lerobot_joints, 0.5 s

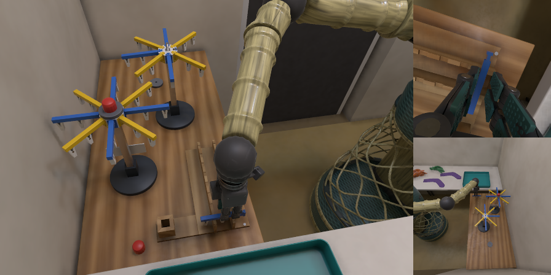R joints 103 16 67 74 108 76 -115, 876 23 809, -1 0 -100, 20 98 0, 21. Torso joints 503. Base. Camera 1056 314 1497, -24 -60 -76, -93 37 0
{"j1.pos": 103.0, "j2.pos": 15.7, "j3.pos": 66.9, "j4.pos": 73.9, "j5.pos": 108.2, "j6.pos": 75.6, "j7.pos": -115.5, "grip.pos": 19, "t1.pos": 503.1, "forward.pos": 0.0, "left.pos": 0.0, "turn_left.pos": 0.0}

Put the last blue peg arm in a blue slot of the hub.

{"j1.pos": 101.5, "j2.pos": 15.5, "j3.pos": 66.3, "j4.pos": 73.4, "j5.pos": 107.4, "j6.pos": 74.3, "j7.pos": -115.1, "grip.pos": 19, "t1.pos": 503.2, "forward.pos": 0.0, "left.pos": 0.0, "turn_left.pos": 0.0}
